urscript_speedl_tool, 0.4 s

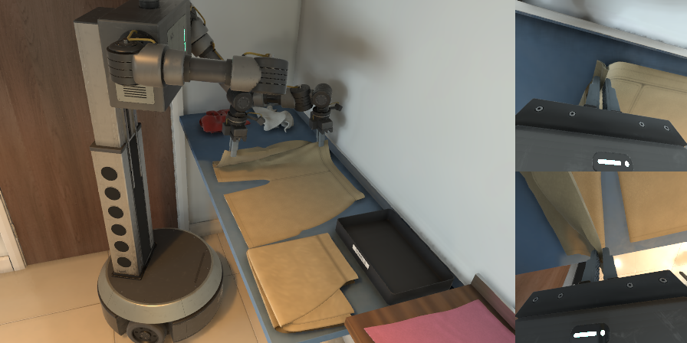R -47 801 1310, -9 100 -3, 32 0 -95, 8. L 297 853 1500, 10 99 4, 32 0 -95, 7. Base. Camera 924, 3 56 83, 100 -5 0

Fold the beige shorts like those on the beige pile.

speedl(in_tool([-0.004, 0.110, -0.031, 0.00, 0.00, 0.00]), a=5) # right
rq_move(242) # right
speedl(in_tool([0.008, 0.063, -0.049, 0.00, 0.13, 0.00]), a=5) # left
rq_move(240) # left
set_base([0.000, 0.000, 0.000])
